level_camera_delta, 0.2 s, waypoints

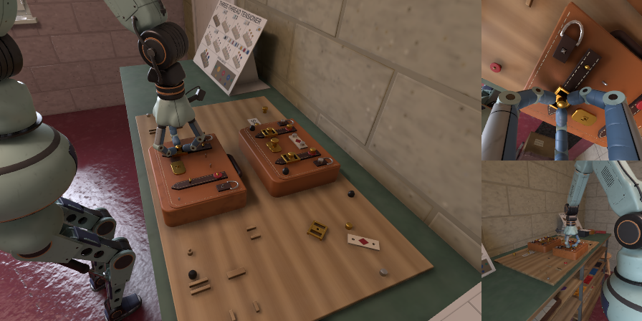R -142 425 564, 0 100 0, 41 0 -91, 19, tips 0 -18 133, 15 9 133, -15 9 132. Base. Camera 503, 2 63 78, 100 -3 0

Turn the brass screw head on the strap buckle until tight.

R500500500500446500501t500500500i500500500m501500500 B500500500
